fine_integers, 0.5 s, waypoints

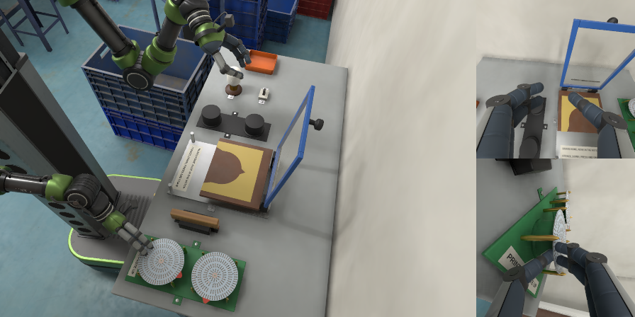R 344 -315 873, 84 -48 -26, 23 -12 97, 0, tips 0 -8 146, 12 7 146, -12 7 146. L 565 122 1183, 73 -12 -67, -15 -99 0, 37, tips 0 28 145, 12 -26 146, -12 -26 147. Base. Camera 611 -550 1761, -3 54 -84, 99 10 3
34384,-31503,87289,16354,9542,7253,0,0,-762,14568,1151,716,14608,-1152,715,14630,56477,12217,118288,28047,-2147,12467,3711,0,2801,14519,1151,-2642,14637,-1152,-2598,14652,0,0,0

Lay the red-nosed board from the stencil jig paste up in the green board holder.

32016,-30068,88494,17898,10453,6560,3580,0,-3100,14491,1151,2936,14600,-1152,2835,14622,56483,12237,118290,28042,-2145,12471,3731,0,2861,14515,1151,-2653,14631,-1151,-2630,14652,-8,0,1
